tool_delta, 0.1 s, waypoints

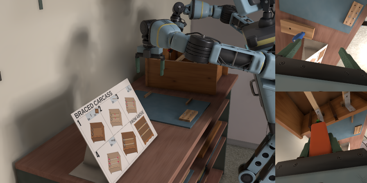R 192 453 2001, -25 92 -31, 79 1 -61, 42. L 46 477 1485, -1 100 -1, 92 1 -40, 110. Base. Camera 750, -1 36 93, 100 2 0

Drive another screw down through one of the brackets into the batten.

R506499513499500500490 L500498500500500500500 B500500500
